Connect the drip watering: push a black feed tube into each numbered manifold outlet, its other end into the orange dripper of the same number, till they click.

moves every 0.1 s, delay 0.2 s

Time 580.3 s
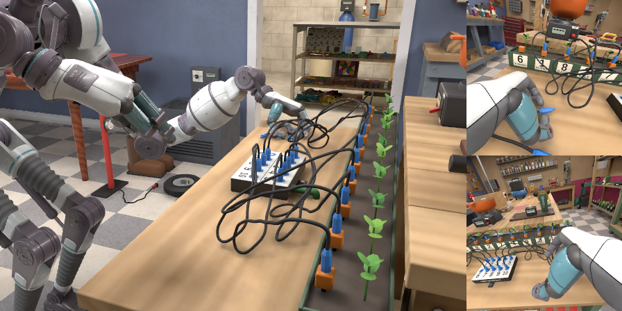C521 R462551413538577552581499441050t521509654i521606655m509555593e318561377 L543600539502577436400501499012t525465633i526420635m508446593e424623604

Lt499498500i501505500
Lt499497500i500505500
Li500505500
Lt499496500i501505500
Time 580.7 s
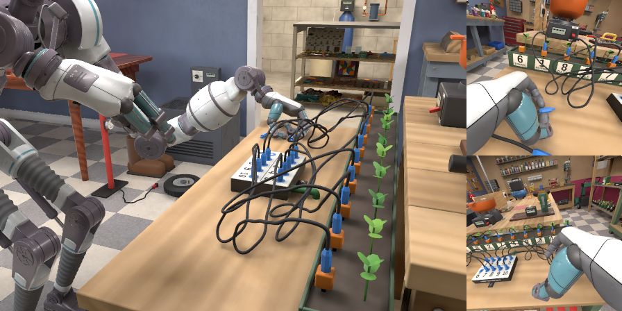C521 R462551413538577552581499441050t521509654i521606655m509555593e318561377 L543600539502577436400501499006t525463633i527426635m508446593e424623604

Lt499496500i501505500
Lt499496500i501505500
Lt499499500i500502499
Lt500494498i501506497m500500497
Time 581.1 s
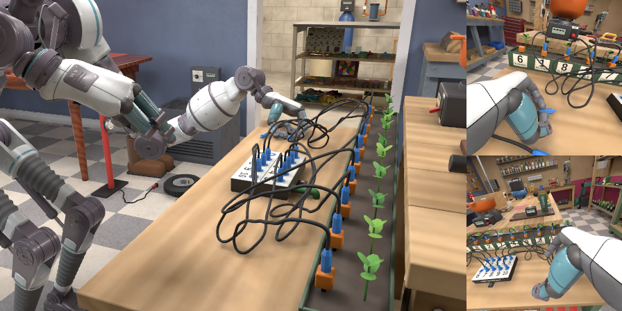C521 R462551413538577552581499441050t521509654i521606655m509555593e318561377 L543600539502577436400501499001t525460633i528431636m508446593e424623604

Lt500489495i502510494m500501496
L500502500t500488495i502511494m500500496
L500499500t500488495m500500496
L500496500m500500496
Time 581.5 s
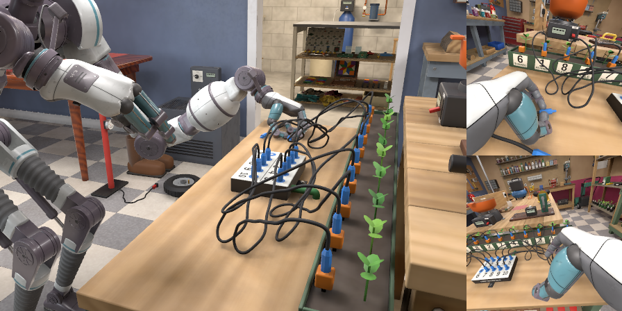C521 R462551413538577552581499441050t521509654i521606655m509555593e318561377 L543600539502577436400501499000t526459633i528432635m509446590e424623604

L500493500t500489495m500500496
L500491500t500493497i501507496m500500496
L500490500t500495498i500505497m500500496
L500489500m500500496
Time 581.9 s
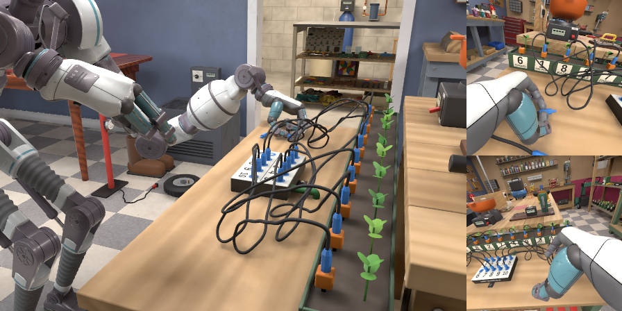C521 R462551413538577552581499441050t521509654i521606655m509555593e318561377 L543598539502577436400501499000t524458633i528432636m509446585e425622604

L500488500
L500490500m500499498
L500495500
hold
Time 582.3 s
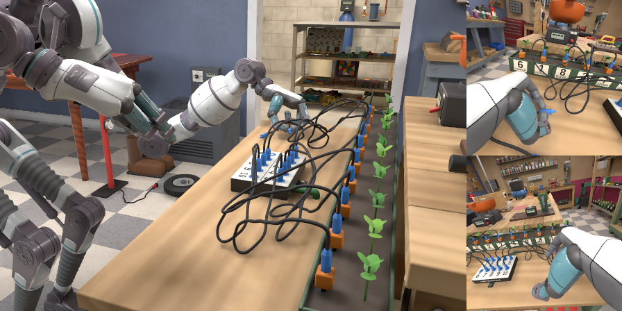C521 R462551413538577552581499441050t521509654i521606655m509555593e318561377 L543593539502577436400502499000t524459633i527432636m509446580e427621604

hold
L488492504t501494498i501506497m500499499
L477482508
L478469509502502497500t501493497e501497508
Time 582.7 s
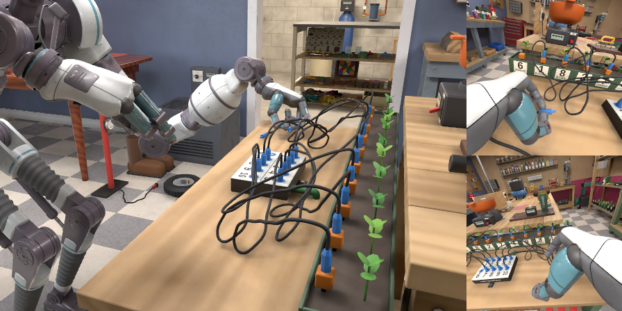C521 R462551413538577552581499441050t521509654i521606655m509555593e318561377 L542592539502577436400501499000t524459633i527432636m509445579e428620604

L487462507505506494500t501492497i502508496e514489510
L504464505508509491500t501490496i502509495
L518474504510510489500t501489495i502510494
L525481505510510488500t501490496
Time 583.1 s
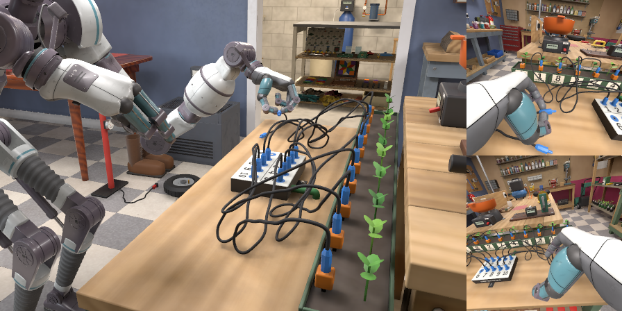C521 R462551413538576552581499441050t521509654i521606655m509555593e318561377 L535579542504580440400508504000t524458633i528432636m509444578e429619607

L525487504510511488500t501492497i501508496
L524490504510511487500t501491496i501509495
L523493503510510487500t501489495i502510494
L522494503510510487500t501488494i502512493
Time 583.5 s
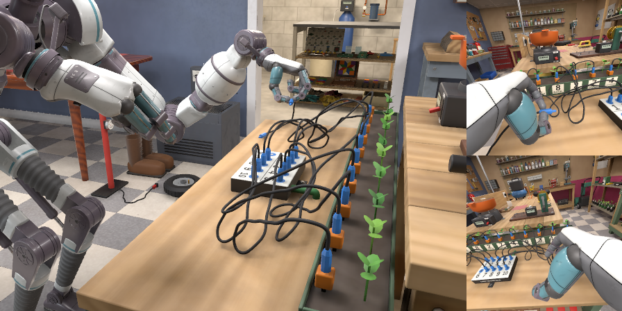C521 R462551413538577552581499441050t521509654i521606655m509555593e318561377 L545572544510587452405523522000t524458633i527432636m509444578e440610614

L521495502510510487500t502486493i503513492
L520494502509510487500i503514492
L519495502509511488500
L519494502510511488500
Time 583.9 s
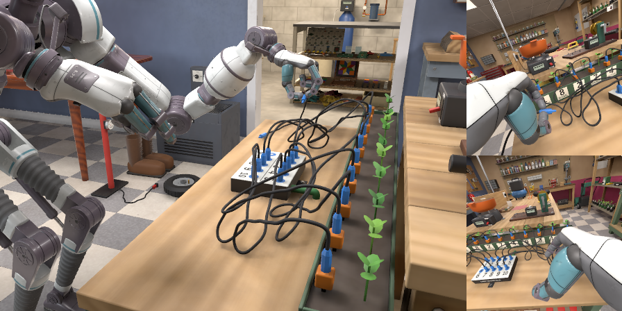C521 R462551413538577552581499441050t521509654i521606655m509555593e318561377 L555569546521591464416535541000t525458633i529432636m509444578e446603619

L519495501510510487500
L518495501510510487500
L517496501510510487500
L517495501510510487500
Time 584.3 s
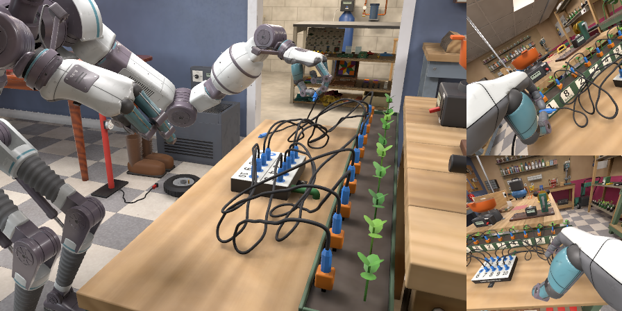C521 R462551413538577552581499441050t521509654i521606655m509555593e318561377 L564567547532591473431542559000t525458633i527432636m509444578e451597623

L516495501509511488500
L516496501510511488500
L517496501510510487500
L516497500510510487500
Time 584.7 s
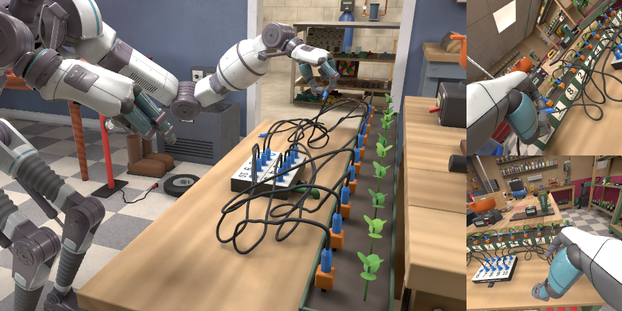C521 R462551413538577552581499441050t521509654i521606655m509555593e318561377 L572565548545587481450543575000t525458633i527432636m509444578e454591626

L517497501510511488500e507491501
L517497502510511488500
L517497502510510488500
L518497502510510487500
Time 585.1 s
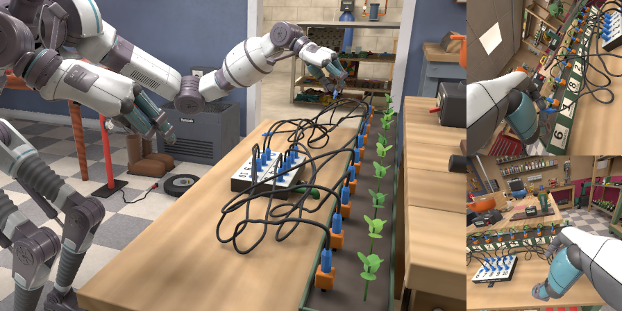C521 R462551413538577552581499441050t521509654i521606655m509555593e318561377 L580563548558580485470538588000t525458633i527432636m509444578e458586628

L519498502510511487500
L520499502510511488500t501487494i502512492
L522501502510510488500t502486493i503514491
L525504501510510488500t501490495i502510494
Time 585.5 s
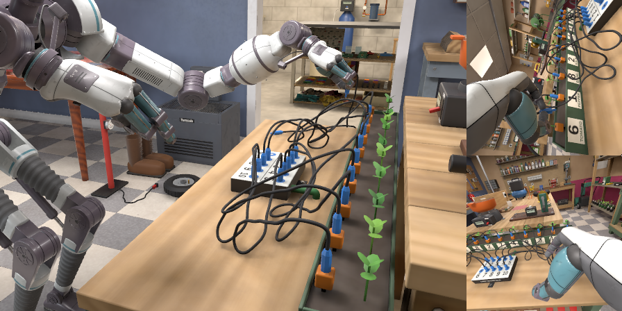C521 R462551413538577552581499441050t521509654i521606655m509555593e318561377 L588562549570570487491527596000t525458633i527432636m509444578e462581628

L528507500509510488500t501489495i502511493
L529510500506506492500t501490496i502510494
L527512499503502497500t501491496i502509495
L517507499t501490496i502510494
